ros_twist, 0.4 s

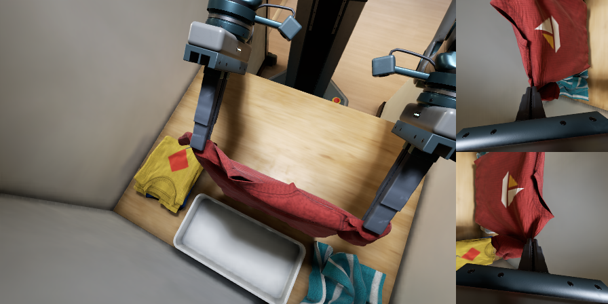R 677 -157 447, 82 -9 -57, 57 -9 82, 2. L 719 127 432, 81 -13 -57, -57 9 -82, 2. Camera 789 -23 812, -27 -21 -94, -31 94 -12

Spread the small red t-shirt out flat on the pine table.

right_twist: {linear: {x: 0.000, y: 0.000, z: 0.000}, angular: {x: 0.00, y: 0.00, z: 0.00}}
right_gripper: {position: 0.001}
left_twist: {linear: {x: 0.000, y: 0.000, z: 0.000}, angular: {x: 0.00, y: 0.00, z: 0.00}}
left_gripper: {position: 0.000}
